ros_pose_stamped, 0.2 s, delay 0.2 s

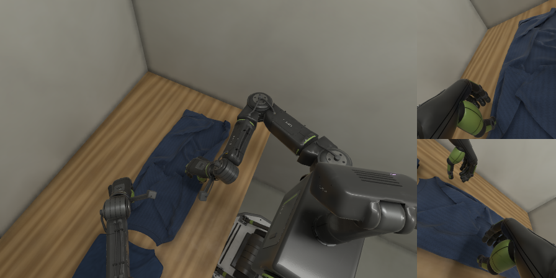R 414 -32 113, 0 -1 -100, 100 -2 0, 27, tips 15 26 125, 21 68 126, 4 68 126, -13 69 122, -28 71 109. L 588 156 101, 0 1 -100, -80 60 0, 31, tips 15 -24 124, 21 -70 125, 4 -70 125, -13 -70 122, -27 -72 109. Base. Camera 240 235 984, 23 -44 -87, -84 -54 5
right_pose: {position: {x: 0.4137, y: -0.0319, z: 0.1135}, orientation: {x: 0.714, y: 0.700, z: -0.004, w: 0.004}}
right_gripper: {position: 0.0271}
right_thumb: {thumb_x: 0.0150, thumb_y: 0.0256, thumb_z: 0.1246}
right_index: {index_x: 0.0209, index_y: 0.0676, index_z: 0.1257}
right_middle: {middle_x: 0.0041, middle_y: 0.0677, middle_z: 0.1255}
right_ring: {ring_x: -0.0126, ring_y: 0.0687, ring_z: 0.1219}
right_little: {little_x: -0.0276, little_y: 0.0706, little_z: 0.1092}
left_pose: {position: {x: 0.5878, y: 0.1561, z: 0.1009}, orientation: {x: -0.449, y: 0.894, z: 0.003, w: 0.001}}
left_gripper: {position: 0.0307}
left_thumb: {thumb_x: 0.0153, thumb_y: -0.0240, thumb_z: 0.1241}
left_index: {index_x: 0.0209, index_y: -0.0696, index_z: 0.1252}
left_middle: {middle_x: 0.0042, middle_y: -0.0697, middle_z: 0.1252}
left_ring: {ring_x: -0.0126, ring_y: -0.0699, ring_z: 0.1220}
left_little: {little_x: -0.0274, little_y: -0.0722, little_z: 0.1089}
base: {forward: 0.0000, left: 0.0000, turn_left: 0.000}

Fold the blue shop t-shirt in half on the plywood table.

right_pose: {position: {x: 0.4084, y: 0.0291, z: 0.1136}, orientation: {x: 0.720, y: 0.694, z: -0.005, w: 0.005}}
right_gripper: {position: 0.0267}
right_thumb: {thumb_x: 0.0150, thumb_y: 0.0256, thumb_z: 0.1240}
right_index: {index_x: 0.0209, index_y: 0.0671, index_z: 0.1250}
right_middle: {middle_x: 0.0041, middle_y: 0.0672, middle_z: 0.1252}
right_ring: {ring_x: -0.0127, ring_y: 0.0687, ring_z: 0.1219}
right_little: {little_x: -0.0275, little_y: 0.0709, little_z: 0.1092}
left_pose: {position: {x: 0.5914, y: 0.1843, z: 0.1022}, orientation: {x: -0.356, y: 0.934, z: 0.003, w: 0.001}}
left_gripper: {position: 0.0306}
left_thumb: {thumb_x: 0.0152, thumb_y: -0.0232, thumb_z: 0.1242}
left_index: {index_x: 0.0206, index_y: -0.0705, index_z: 0.1256}
left_middle: {middle_x: 0.0043, middle_y: -0.0689, middle_z: 0.1252}
left_ring: {ring_x: -0.0126, ring_y: -0.0700, ring_z: 0.1220}
left_little: {little_x: -0.0273, little_y: -0.0722, little_z: 0.1089}
base: {forward: -0.0001, left: 0.0000, turn_left: 0.000}
